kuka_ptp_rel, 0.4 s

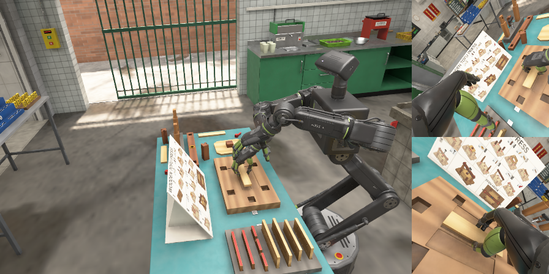R joints 80 -6 -86 81 43 -87 79, 489 157 67, 0 0 -100, 99 13 0, 31, tips 15 22 124, 24 68 125, 6 68 125, -11 42 56, -22 42 51. L joints -19 118 34 92 119 -64 -3, 481 381 313, 0 0 -100, -94 34 0, 96, tips 15 12 123, 21 -106 124, 4 -106 125, -13 -107 122, -28 -104 102. Torso joints 344. Base. Camera 612 1253 903, 4 -87 -49, -100 -1 -6

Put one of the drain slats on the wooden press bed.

R: PTP_REL {A1 -1.64, A2 -0.02, A3 -0.49, A4 -1.33, A5 -0.60, A6 1.08, A7 0.23}
R: GRIP(16.2)
